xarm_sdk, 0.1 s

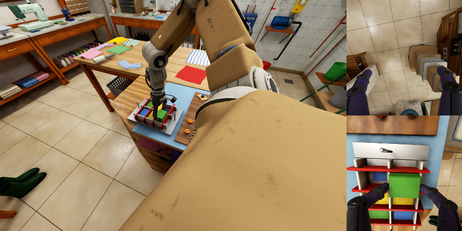R 320 -390 88, 0 1 -100, -12 99 1, 58, tips 0 -37 146, 0 38 147. L 331 336 340, 0 0 -100, 0 -100 0, 126, tips 0 75 146, 0 -74 147. Base. Head -60 50. Camera 55 -67 566, 32 -55 -77, -87 -50 0
right.set_servo_cartesian([320.2, -390.4, 88.0, 179.6, 0.0, -173.2])
right.set_gripper_position(393)
right.move_thumb(0.0, -37.3, 146.1)
right.move_index(0.0, 37.6, 146.8)
left.set_servo_cartesian([330.5, 335.9, 339.7, 180.0, 0.1, 0.1])
left.set_gripper_position(850)
left.move_thumb(0.0, 74.6, 146.0)
left.move_index(0.0, -74.1, 146.5)
base.move(0.0, 0.0, 0.0)
head.move(-59.9, 50.1)

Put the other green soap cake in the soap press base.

right.set_servo_cartesian([320.0, -390.5, 82.5, 179.6, 0.1, -173.2])
right.set_gripper_position(292)
right.move_thumb(0.0, -31.3, 145.1)
right.move_index(0.0, 29.3, 145.7)
left.set_servo_cartesian([330.6, 335.9, 339.7, 180.0, 0.1, 0.1])
base.move(-0.1, 0.0, 0.0)
